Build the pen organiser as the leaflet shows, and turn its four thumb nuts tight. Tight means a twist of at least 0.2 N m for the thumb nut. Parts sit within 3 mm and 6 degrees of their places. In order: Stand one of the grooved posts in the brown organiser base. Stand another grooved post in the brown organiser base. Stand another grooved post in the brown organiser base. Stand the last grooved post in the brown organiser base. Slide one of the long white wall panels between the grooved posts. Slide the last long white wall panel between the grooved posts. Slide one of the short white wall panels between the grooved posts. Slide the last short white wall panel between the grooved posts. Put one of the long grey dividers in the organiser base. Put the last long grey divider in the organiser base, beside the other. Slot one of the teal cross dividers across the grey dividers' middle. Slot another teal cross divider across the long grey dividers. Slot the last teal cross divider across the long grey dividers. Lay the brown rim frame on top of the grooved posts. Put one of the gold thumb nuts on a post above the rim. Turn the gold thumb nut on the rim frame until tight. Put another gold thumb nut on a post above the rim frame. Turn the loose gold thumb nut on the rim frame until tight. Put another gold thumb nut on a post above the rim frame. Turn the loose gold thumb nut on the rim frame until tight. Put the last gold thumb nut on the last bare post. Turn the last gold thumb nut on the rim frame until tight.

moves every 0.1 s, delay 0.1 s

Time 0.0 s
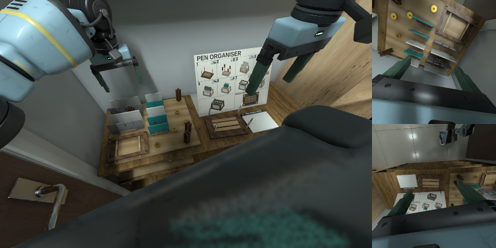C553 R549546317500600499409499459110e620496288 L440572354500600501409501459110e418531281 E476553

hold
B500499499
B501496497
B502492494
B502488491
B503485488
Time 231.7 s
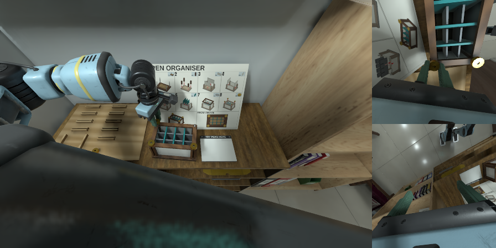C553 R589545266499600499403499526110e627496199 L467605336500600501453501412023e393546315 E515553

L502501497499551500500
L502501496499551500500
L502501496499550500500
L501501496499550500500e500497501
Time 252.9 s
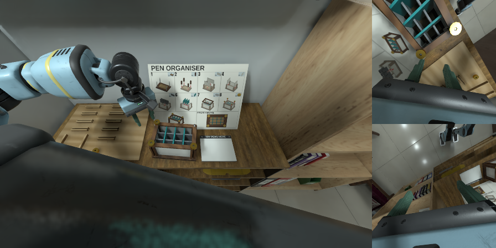C553 R589545266499600499403499526110e627496199 L456599332501600501421501438048e384542309 E515553

L463512488500483500500
L463512489500483500500
L462512489499483501500
L462512488499483501500
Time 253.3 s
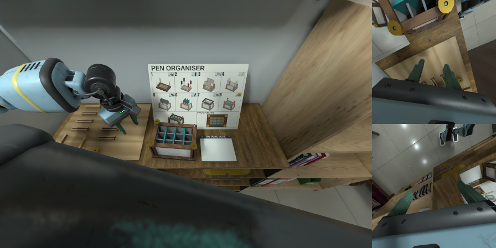C553 R589545266499600499403499526110e627496199 L439604327501600501440501420048e371544296 E515553

L463512488500483500500
L463511488500484500500
L463511488500484500500
L463512488500483501500
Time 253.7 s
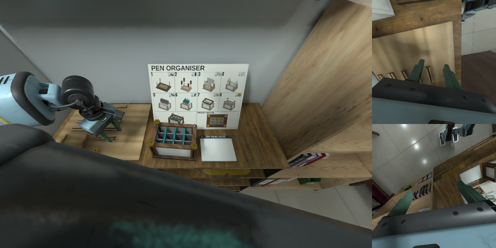C553 R589545266499600499403499526110e627496199 L423610322501600501463501407048e361543281 E515553

L463512488500483501500
L463511489500483500500
L466511490500484500500
L470510491500487500500e494499475
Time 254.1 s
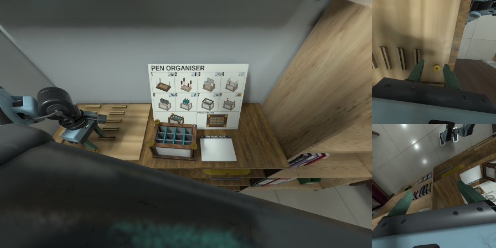C553 R589545266499600499403499526110e627496199 L406615317500600501488501401048e355541265 E515553

L479507493499491500500e496500481
L488503496500494500500
L494502498
L498501500
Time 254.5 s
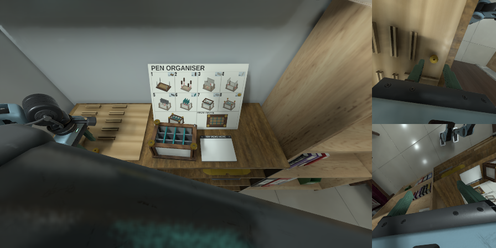C553 R589545266499600499403499526110e627496199 L398617314500600500501500400048e353540256 E515553

L500501500
hold
hold
L500506500500499500500
L499513499
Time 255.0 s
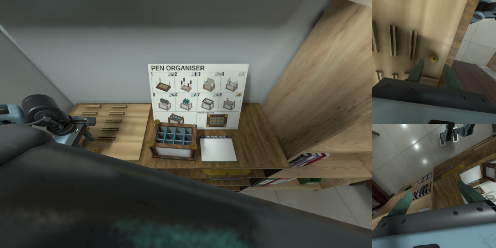C553 R589545266499600499403499526110e627496199 L398618314500600500501500400048e353540256 E515553

L499520499500499500500
L500523499
L500520500
L500514500
